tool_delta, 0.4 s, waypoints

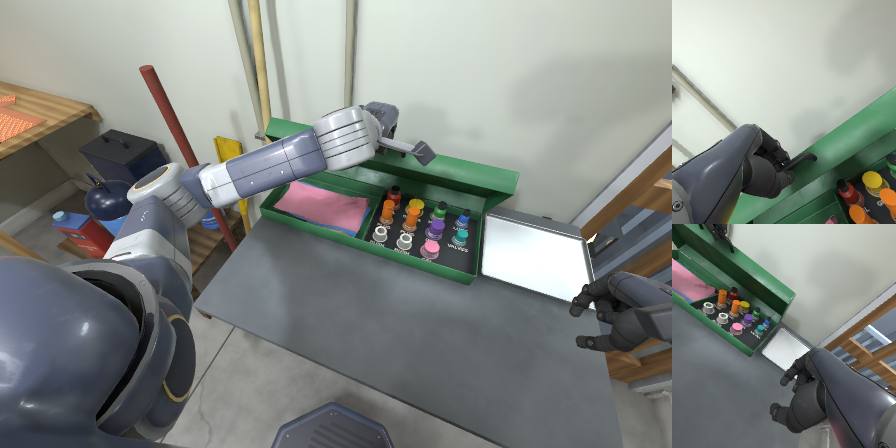R 341 385 139, -10 100 3, 30 0 95, 16, tips 15 25 124, 15 69 125, 6 44 74, -10 40 66, -21 39 60. L 99 337 493, 17 88 44, -34 47 -81, 0, tips 15 -38 124, 21 -52 125, 4 -52 125, -13 -55 121, -28 -52 110. Base. Head 22 50. Camera 588, 0 77 64, 100 0 0

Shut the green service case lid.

R500499500500500500499t500500500i500500500m500500499r500500500l501500499 L500515498501501499500t502478491i500507497m501505497r500502499l501502499 B500500500
